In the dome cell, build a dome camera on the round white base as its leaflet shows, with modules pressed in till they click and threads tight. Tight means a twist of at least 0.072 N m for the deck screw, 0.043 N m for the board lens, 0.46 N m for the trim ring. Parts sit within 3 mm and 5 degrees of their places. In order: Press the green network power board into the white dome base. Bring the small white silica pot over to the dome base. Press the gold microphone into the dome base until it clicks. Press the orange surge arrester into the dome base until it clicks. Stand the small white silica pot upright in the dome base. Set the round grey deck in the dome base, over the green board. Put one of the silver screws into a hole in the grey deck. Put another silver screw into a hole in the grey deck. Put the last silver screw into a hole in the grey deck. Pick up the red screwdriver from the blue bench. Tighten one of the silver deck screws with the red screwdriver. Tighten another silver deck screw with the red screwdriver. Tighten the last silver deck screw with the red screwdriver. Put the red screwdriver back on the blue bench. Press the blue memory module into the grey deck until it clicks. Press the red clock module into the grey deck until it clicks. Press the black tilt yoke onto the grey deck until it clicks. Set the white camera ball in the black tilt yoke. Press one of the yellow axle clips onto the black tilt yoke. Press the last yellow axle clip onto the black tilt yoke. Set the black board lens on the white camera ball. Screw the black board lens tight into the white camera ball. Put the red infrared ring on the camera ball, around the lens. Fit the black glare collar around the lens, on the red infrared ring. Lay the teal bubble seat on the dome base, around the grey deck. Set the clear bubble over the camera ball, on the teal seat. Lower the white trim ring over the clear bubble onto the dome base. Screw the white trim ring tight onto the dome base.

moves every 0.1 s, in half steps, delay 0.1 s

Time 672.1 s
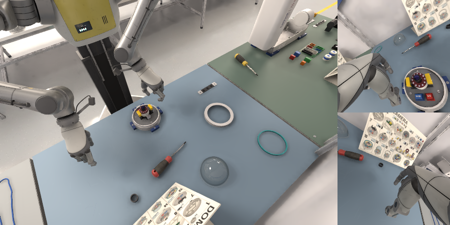C555 R425648307500600501530501405043t512509632i517589631m507547580r489543571e343550328 L479645376501600499417501556029t515480622i516418624m507453580r489457571e501526418

R578532432496532498500t502510493i500496496 L588486576502518500500
R576530432496532498500t502508496i500496499 L588486576502518500500e596492614
R574530434496532500500t500500499i500497500 L588486576502520500500e610514644
R568524442496528500500t500498500i500497500 L588486576500520500500e604526664
R558520452496524500500t500499500 L584486572500518500500e584530670
